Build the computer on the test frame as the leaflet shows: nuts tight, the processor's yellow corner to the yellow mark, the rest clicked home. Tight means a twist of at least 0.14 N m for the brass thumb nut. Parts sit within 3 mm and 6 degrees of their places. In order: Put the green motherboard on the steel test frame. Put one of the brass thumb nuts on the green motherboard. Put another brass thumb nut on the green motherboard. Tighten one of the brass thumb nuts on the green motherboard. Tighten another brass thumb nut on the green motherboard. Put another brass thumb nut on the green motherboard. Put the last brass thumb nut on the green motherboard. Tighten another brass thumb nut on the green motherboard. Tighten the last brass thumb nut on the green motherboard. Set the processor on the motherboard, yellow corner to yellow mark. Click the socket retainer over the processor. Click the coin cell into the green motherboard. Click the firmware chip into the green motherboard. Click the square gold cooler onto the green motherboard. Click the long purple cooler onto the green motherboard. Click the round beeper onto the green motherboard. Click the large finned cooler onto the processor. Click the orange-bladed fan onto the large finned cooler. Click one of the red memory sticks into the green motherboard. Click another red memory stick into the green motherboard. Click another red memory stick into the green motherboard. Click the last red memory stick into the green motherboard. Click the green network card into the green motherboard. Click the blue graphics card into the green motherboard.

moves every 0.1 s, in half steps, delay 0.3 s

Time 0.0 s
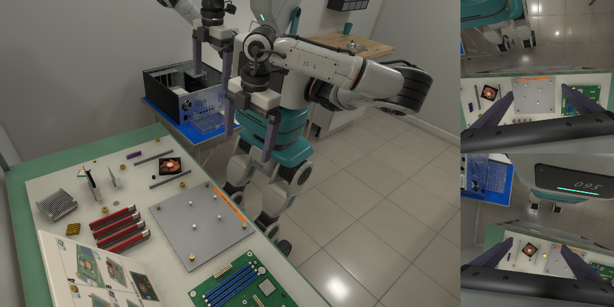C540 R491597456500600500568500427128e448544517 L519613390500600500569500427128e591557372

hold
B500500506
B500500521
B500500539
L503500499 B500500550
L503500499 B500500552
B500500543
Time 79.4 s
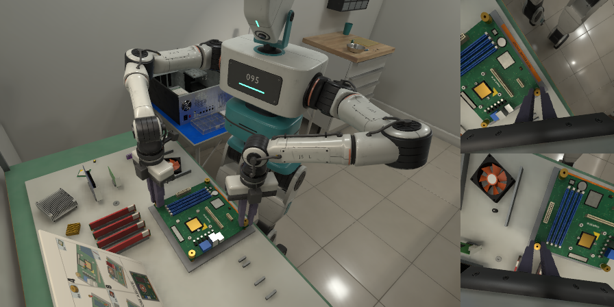C540 R457666383500600500558500418016e435586454 L524666369500600499600500499016e595578355

R499500502500614500500 L500500500501614498500
R499500502500616500500 L500498500500616500500e500502500
R499500502500616500500 L500498500500616500500
R499500504500614500500 L500498500500616500500
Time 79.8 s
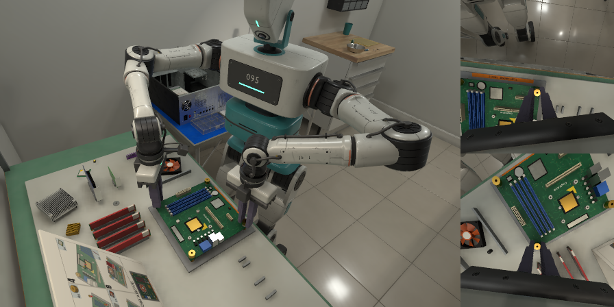C540 R457666383500600500475500403016e435584454 L523666369500600500564500423016e595580355

R499500504503614499500 L500498500500614500500e502498501
R500500504503616499500e504486500 L500498500500614500500
R500498504502616501500 L501498498499616497500
R500498504502616501500 L501498498498616499500
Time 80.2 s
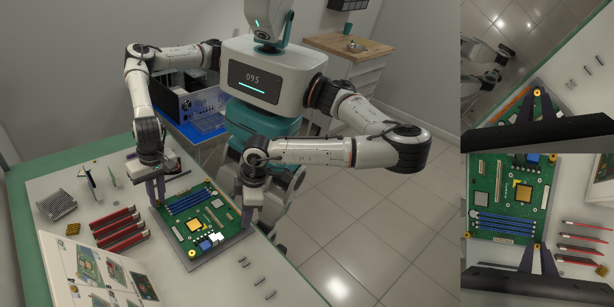C540 R457666383500600500410500457016e436583454 L523666369500600500483500402016e595580355

R500498504501614498500 L501498498500614500500
R500498504501614498500 L501498498500614500500e500502500
R502498505503616499500 L501498498500616500500
R502498505503616499500 L501498498500616500500e502496501
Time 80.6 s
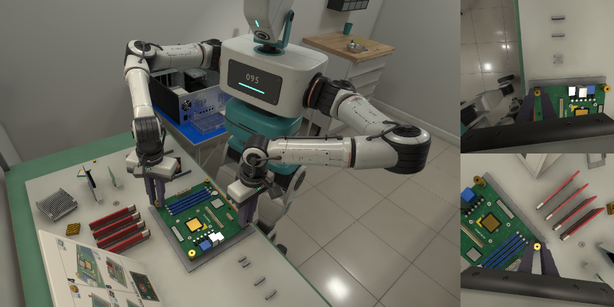C540 R456666383500600499409500541016e436580454 L524666369500600500414500450016e595581355

R503498503503614499500e510480496 L501498498500614500500
R503498503503614499500 L501498498498614499500
R503498503503616499500 L501498498498616499500
R503498503500616500510 L500498500500616500510
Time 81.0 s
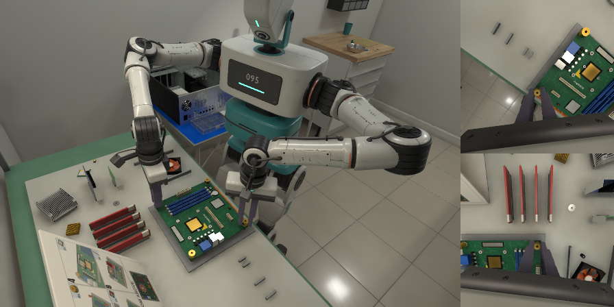C540 R456666383500600500473500596016e438577453 L524666369500600500406500534016e595581355

R503498503500614500507 L500498500500614500507e500502500
R503498503503606499500 L500498500500606500500
R501498503503568499500 L500498500500568500500
R502498501
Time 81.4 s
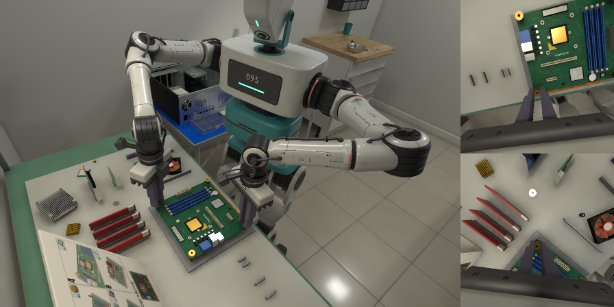C540 R456666383500600499556501583016e439573453 L524666369500600500465500594016e596582355

L500500500
hold
hold
hold
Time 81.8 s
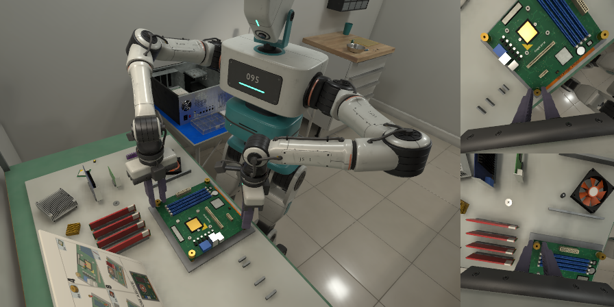C540 R457666383500600500578500562023e441572452 L524666369500600500494500600023e596583355

R500500500500452500500 L500500500500452500500e497494501
R500500500500404500500 L500500500500404500500
R500500500498386499500 L500500500500388500500
R500500500498386499500 L500500500500386500500e496496500
R500500500500386500500 L500500500498384499500
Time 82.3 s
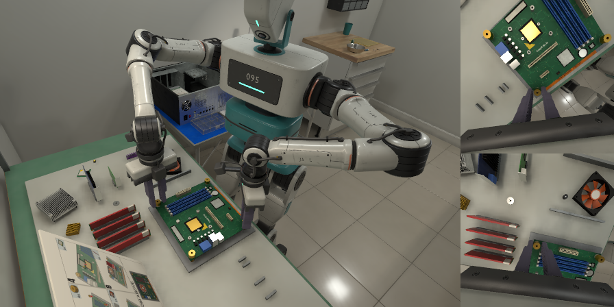C540 R457666383500600501560499580023e440574452 L524666369500600500470500595023e595582355

R500502500500384500500 L500500500498384499500
R500502500499384502500 L500502500499386502500e502496501
R500500500499386502500 L500500500499386502500
R500498500500386500500 L501498503500384500500
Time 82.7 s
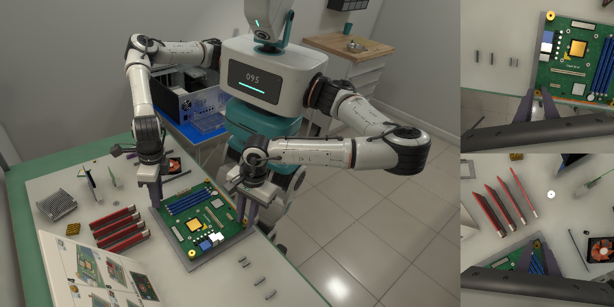C540 R457666383501600500489500599023e438576453 L523666369501600499413501549023e595582355

R500500500500384500500e497508501 L500500500500384500500e496494500
R500502500500384500500 L500500500500386500500
R500500500500384500500 L500500500500386500500
R500500500500386500500 L500500500500384500500e497492501
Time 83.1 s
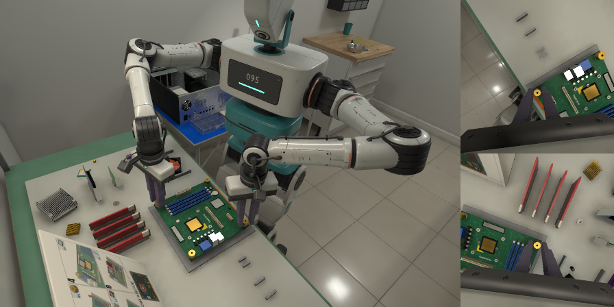C540 R457666383500600500411500546023e437580453 L524666369500600500411500454023e595581355

R500500500500386500500 L500500500499384502500
R500500500500384500500 L500500500499386502500
R500500500500384500500 L500500500500386500500
R500500500500386500500 L500500500500384500500e497492501
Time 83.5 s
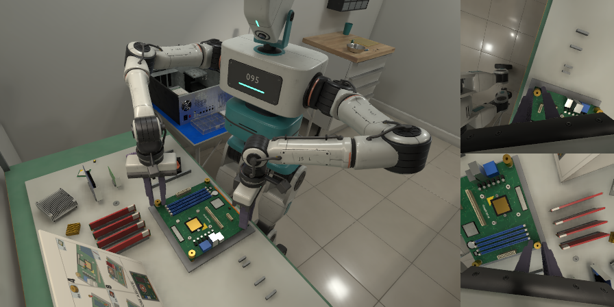C540 R457666383500600500407500462023e436582454 L524666369500600500477500403023e595580355

R500500500500386500500 L500500500500384500500
R500500500500384500500e500502500 L500500500500384500500
R500500500500384500500 L500500500500386500500
R500500500500386500500 L500500500500386500500e497492501
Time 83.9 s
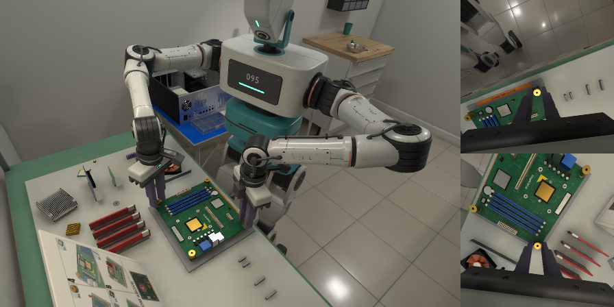C540 R457666383500600500459500409023e435584454 L524666369500600499551499414023e595579355

R500500500500386500500 L500500500499384502500
R500500500500384500500 L500500500499384502500
R500500500500384500488 L500500500500386500488e500496500
R500500500499386502500 L500500500500386500500
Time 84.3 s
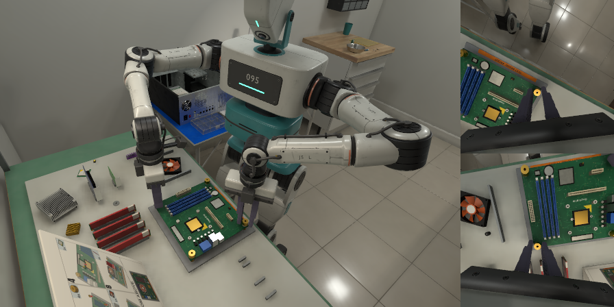C540 R457666383500600500553500415023e435586454 L524666369501600500600499494023e594578356

R500500500499402502500 L500500500500400500500
R500500500500482500500 L500500500500480500500e502494501
R500500500500566500500 L500500500500568500500
R500500500500606500500 L500500500500608500500
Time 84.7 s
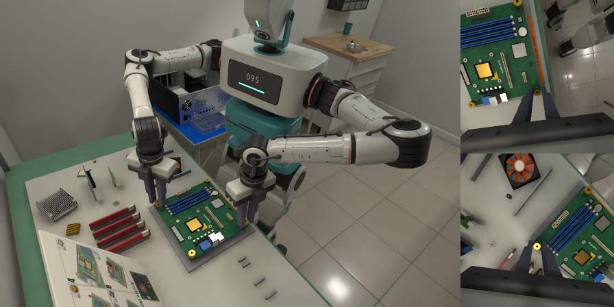C540 R457666383500600500597500475023e434587454 L524666369501600500577500564023e594578356

R500500500500616500500e503488499 L500500500500614500500e503504499
R500500500500616500500 L500500500500616500500
R500500500500616500500 L500500500501616498500
R500500500501616498500 L500500500501616498500e503502499
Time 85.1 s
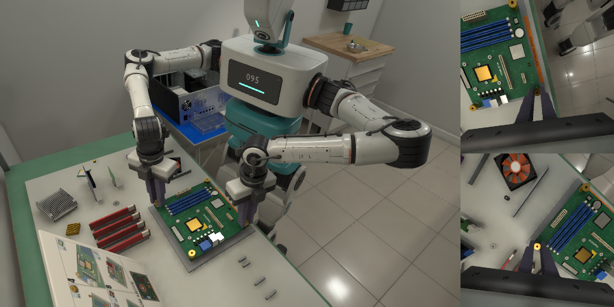C540 R457666383500600500581500441016e435586454 L524666369500600499595500532016e594578356

R499500502501614498500 L500500500500616500500
R499500502500614500500 L500500500500614500500
R499500502500616500500e503486499 L500500500501614498500e498500499
R499500504502616501500 L500500500501616498500
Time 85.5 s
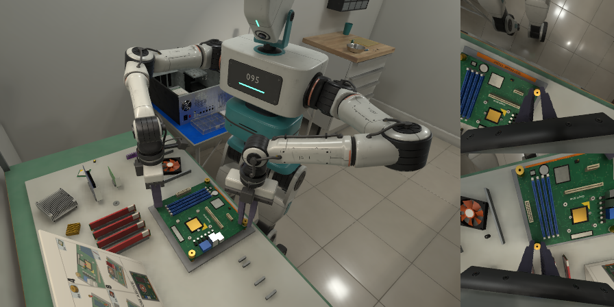C540 R457666383501600500507500400016e435585454 L524666369500600500585500448016e595579355

R499500504502614501500 L500500500500616500500
R499500504502614501500 L500498500500614500500e500502500
R500500504502616501500 L500498500500614500500
R500500504501616498500 L500498500500616500500
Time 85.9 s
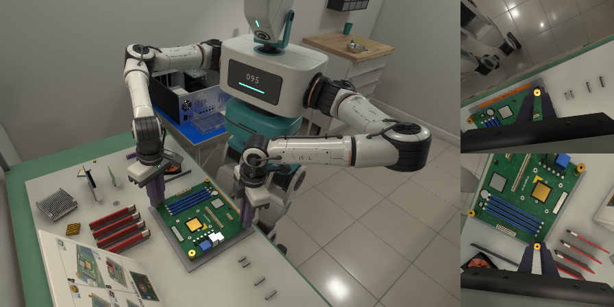C540 R457666383500600500428500430016e436583454 L523666369500600500515500401016e595580355

R500500504501614498500 L500498500500616500500e500500500
R500500504503614499500 L500498500500616500500
R502500505503616499500e509482495 L500498500500616500500
R502500505502616501500 L501498498500614500500
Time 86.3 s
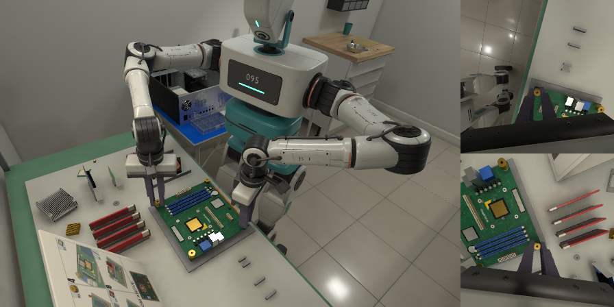C540 R457666383500600499401501510016e436581454 L524666369500600500434500425016e595581355

R502500505502614501500 L500498500500614500500e500500500
R502500505503614499500 L500498500500614500500
R503500503501616498500 L500498500500616500500e500500500
R503500503501616498500 L500498500500616500500
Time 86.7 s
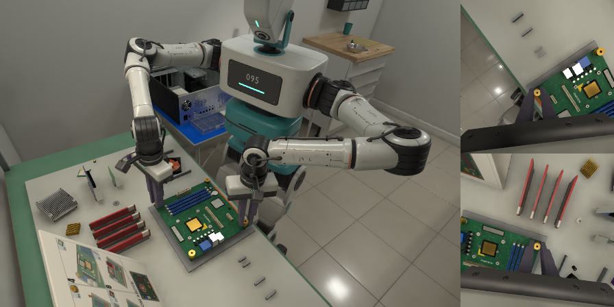C540 R456666383500600500444500583016e437577453 L524666369500600500400500502016e595582355

R503500503501614498510 L500498500500616500510e497496501
R503500503503614499507 L500498500500614500507
R504500501503598499500 L500498500500598500500
R504500501500518500500 L500498500500520500500
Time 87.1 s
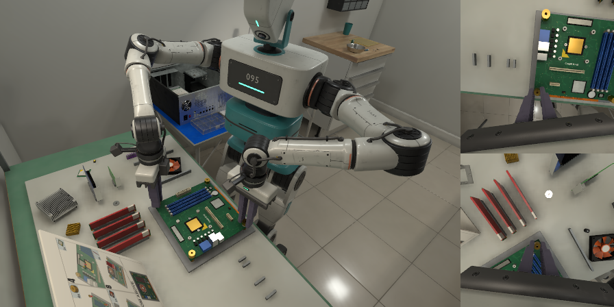C540 R456666383500600500527500596016e439574453 L524666369500600500437500578016e595582355

R502500501500432500500 L500500500500434500500
R499500502500394500500 L500500500500392500500e497492501
R498500499500386500500 L500502500500384500500
R500498500500384500500 L500500500500384500500
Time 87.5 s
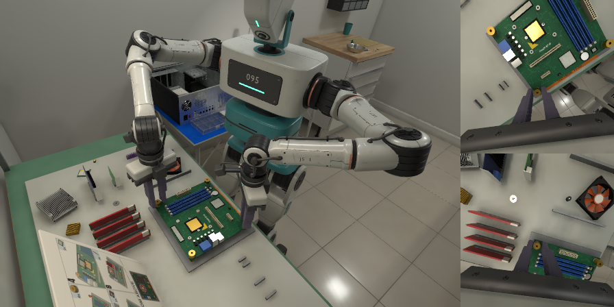C540 R457666383500600500560500580023e439574453 L524666369500600500470500595023e596583355

R500500500500384500500e496510500 L500500500500384500500e497496501
R500500500500384500500 L500500500500384500500
R500500500500386500500 L500500500500386500500
R500500500499386502500 L500500500500386500500e496498500
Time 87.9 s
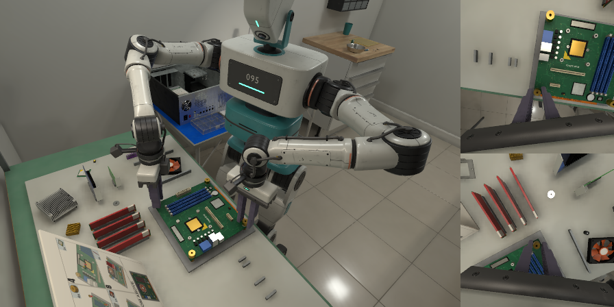C540 R457666384500600500478500598023e438577453 L524666369500600500408500539023e595581355

R500500500499384502500 L500500500500384500500
R501500498500384500500 L500500500498384499500e496494500
R500500500501386498500 L502500501500386500500
R498500499500386500500 L500500500500386500500e497492501
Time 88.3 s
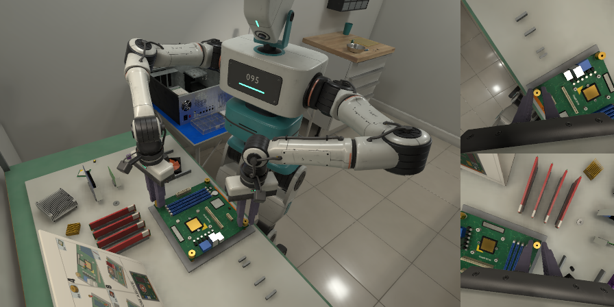C540 R457666384500600500411500546023e437580453 L523666369500600500411500455023e595581355

R500500500498386499500 L500500500500384500500
R500500500500384500500 L500500500500384500500
R500500500500384500500 L500500500499386502500
R501500498500384500500 L500500500499386502500e499492502
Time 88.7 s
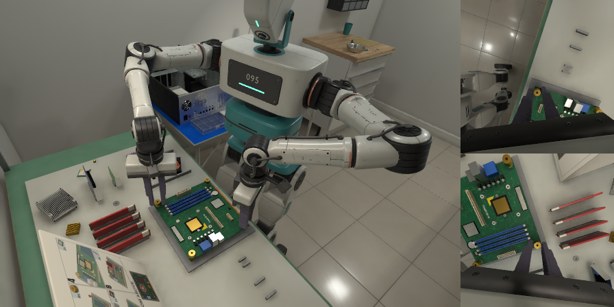C540 R457666383500600500404500473023e436582454 L524666369500600500467500406023e595580355

R500500500500386500500e500502500 L499500502500384500500
R500500500500386500500 L499500502500384500500
R500500500500384500500 L500500500500386500500
R500500500500384500500 L501500498500386500500e500496500
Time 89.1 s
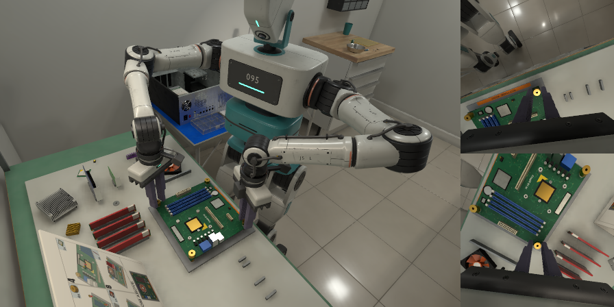C540 R457666383500600500470500405023e435585454 L524666369500600499560500420023e595579355

R500500500499386502500 L501500498500384500500
R500500500499386502500 L500500500499384502500
R500502500500384500488 L500500500499386502488e499494502
R500500500500384500500 L500500500500386500500
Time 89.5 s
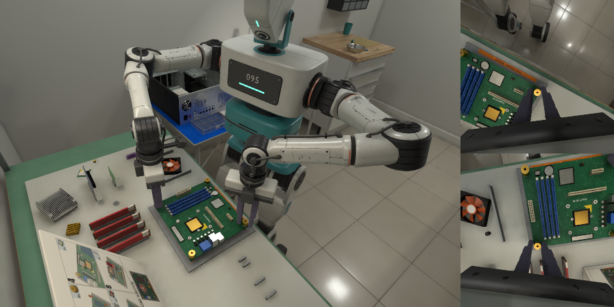C540 R457666383500600500553500415023e435586454 L524666369501600500600499494023e594578355

R499500502500394500500 L500500500500392500500
R500500500500434500500 L500500500499432502500
R500500500500476500500
hold
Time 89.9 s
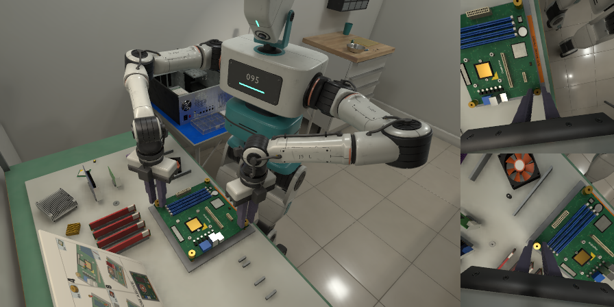C540 R457666383500600500597500475023e434588454 L524666369501600500577500564018e594578356

L498500499500500500500
hold
hold
R501500498500548500492 L500500500500548500490e502494501
R501500498500596500500 L500500500500598500500
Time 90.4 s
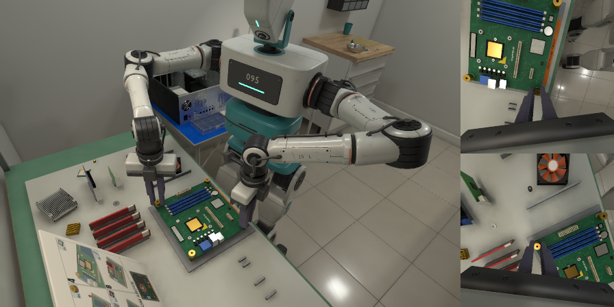C540 R457666384500600500600500505016e434588455 L524666369501600500554500584017e594578356

R501500498500614500500e503488497 L500500500500614500500
R500500500500616500500 L500500500500614500500
R500500500500616500500 L499500502501616498500
R498500499500614500500 L500500500501616498500e496500500
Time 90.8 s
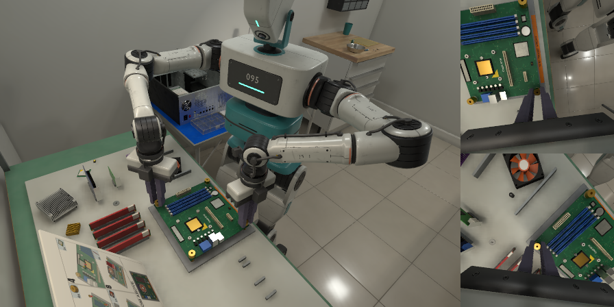C540 R457666384500600500587500450016e435587454 L524666369500600499591500542017e595578356

R498500499500614500500 L500500500501614498500
R497500501500616500500 L500500500501614498500
R497500501500616500500e502486501 L502500501501616498500e498502499
R497500501500616500500 L502500501501616498500
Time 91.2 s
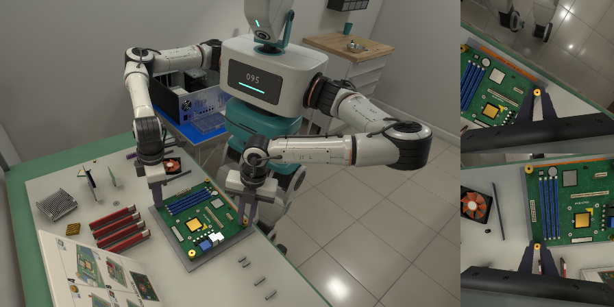C540 R457666383500600500518500402016e435586454 L523666369500600499590500457017e595579355

R499500504500616500500 L502500501499614497500
R499500504500614500500 L502500501499614497500e498502499
R499500504501614498500 L502500501501616498500
R499500504503616499500 L503500499501616498500
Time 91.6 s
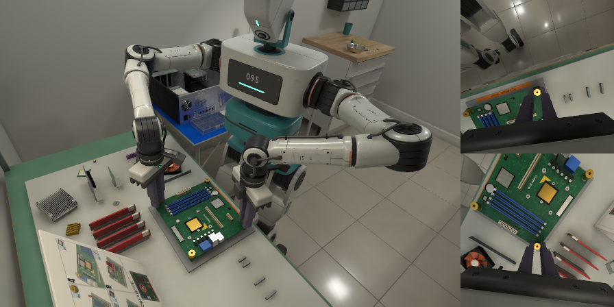C540 R457666383500600500436500423016e435583454 L523666369500600500526500403017e595580355

R500500506503616499500 L501500498498616499500e500500500
R500500506503616499500 L501500498500614500500
R500500506503616499500e504484500 L501500498500614500500
R502500505503614499500 L501500498498616499500
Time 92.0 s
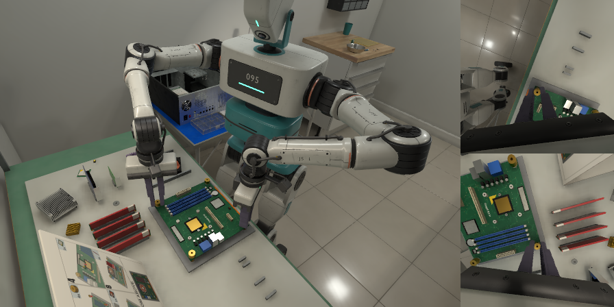C540 R457666383500600500400500499016e436582454 L523666369500600500442500418017e595581355

R502500505503614499500 L501500498498616499500e500500500
R502500505501616498500 L501498498500614500500
R502500505501616498500 L501498498501614498500e500496500
R503500503501614498500 L501498498498616499500
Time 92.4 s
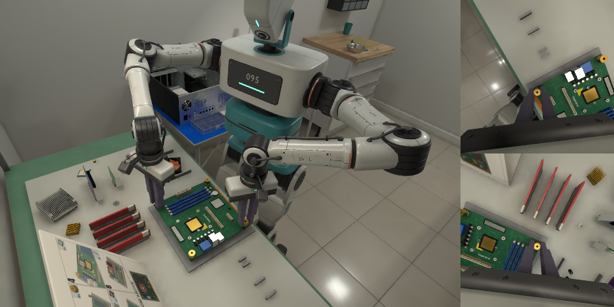C540 R456666383500600500427500568016e437579453 L524666369500600500402500480017e595582355

R503500503501614498500 L499498497498616499500
R503500503501614498510e510480496 L499498497500614500510e498500499
R504500501501616498507 L499498497500614500506
R504500501501600498500 L498498499500600500500
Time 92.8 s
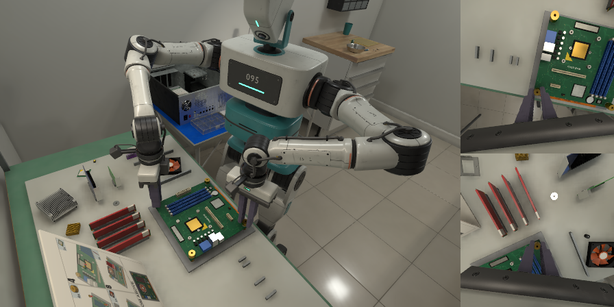C540 R456666383500600500516500599016e438576453 L524666369500600500429500570017e596582355

R502500501501518498500 L498500499500520500500
R500500500500432500500 L500500500500432500500e497494501
R498500499500392500500 L500500500500392500500
R500500500500386500500 L499500502498386499500
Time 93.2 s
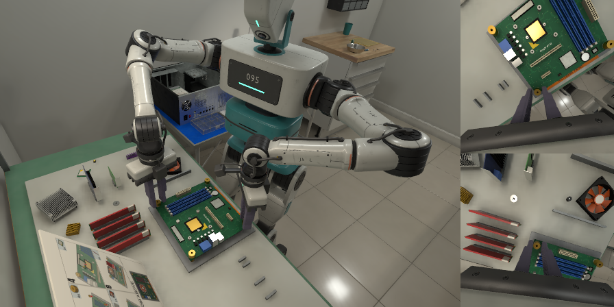C540 R457666383500600500566500575023e440573452 L524666369500600500478500597023e596583355

R500500500500386500500 L501500503500384500500e496498500
R500500500500384500500 L500500500499384502500
R500500500499384502500 L500500500499386502500e502496501
R500500500499384502500 L500502500500386500500
